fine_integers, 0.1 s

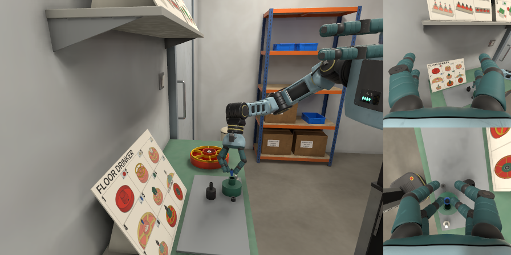R 486 -212 131, 22 36 -91, 85 -52 0, 25, tips 19 -21 131, 19 21 131, -19 13 132, -19 -12 131. L 477 152 567, 76 -65 -7, -65 -76 1, 112, tips 19 66 131, 19 -66 131, -19 -66 131, -19 66 131. Base. Camera 814 531 560, -22 -92 -31, -97 24 -1
48615,-21203,13084,-25064,-14057,-5559,2532,1858,-2059,13131,1857,2093,13091,-1857,1259,13174,-1857,-1229,13138,47721,15196,56705,18830,-6806,17456,11170,1857,6611,13103,1857,-6613,13102,-1857,-6613,13102,-1857,6615,13100,0,0,0

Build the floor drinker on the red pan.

48181,-27401,12842,-26624,-11725,-6014,2526,1858,-2055,13134,1857,2041,13094,-1857,-112,12593,-1857,136,12551,47675,15105,56729,18846,-6826,17467,11170,1857,6612,13103,1857,-6616,13100,-1857,-6616,13100,-1857,6616,13100,-2,8,2
